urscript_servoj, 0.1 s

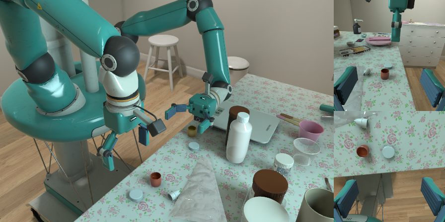R joints 2 25 96 -24 60 -166, 496 -269 125, 0 0 -100, -6 -100 0, 96. L joints -1 58 97 82 71 27, 517 -75 114, 0 -100 0, -100 0 0, 96. Torso joints 423. Camera 841 -608 543, -49 69 -53, 81 58 2
servoj([0.0312, 0.4351, 1.6829, -0.4103, 1.0467, -2.8987]) # right
rq_move(1) # right
servoj([-0.0155, 1.0115, 1.6892, 1.4273, 1.2466, 0.4684]) # left
rq_move(0) # left
set_torso([0.423])

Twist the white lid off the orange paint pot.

servoj([0.0292, 0.4337, 1.6804, -0.4077, 1.0536, -2.8988]) # right
